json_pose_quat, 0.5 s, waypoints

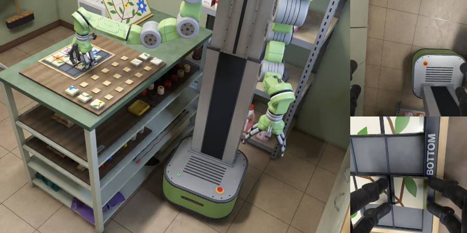R 240 -666 45, -2 -14 -99, 16 98 -14, 50, tips 18 -33 146, 18 33 147, -18 33 147, -18 -33 147. L 370 271 50, 0 0 -100, 0 -100 0, 126, tips 18 74 147, 18 -74 147, -18 -74 147, -18 74 147. Base. Camera 1449 265 1034, -71 -25 -66, -40 91 8
{"right": {"position": [0.240, -0.666, 0.045], "rotation": [0.005, -0.081, -0.994, 0.071], "gripper": 0.050, "thumb": [0.018, -0.033, 0.146], "index": [0.018, 0.033, 0.147], "middle": [-0.018, 0.033, 0.147], "ring": [-0.018, -0.033, 0.147]}, "left": {"position": [0.370, 0.271, 0.050], "rotation": [0.000, -1.000, 0.000, 0.001], "gripper": 0.126, "thumb": [0.018, 0.074, 0.147], "index": [0.018, -0.074, 0.147], "middle": [-0.018, -0.074, 0.147], "ring": [-0.018, 0.074, 0.147]}, "base": [0.000, 0.000, 0.000]}

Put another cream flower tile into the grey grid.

{"right": {"position": [0.237, -0.675, 0.045], "rotation": [0.005, -0.081, -0.994, 0.072], "gripper": 0.052}}
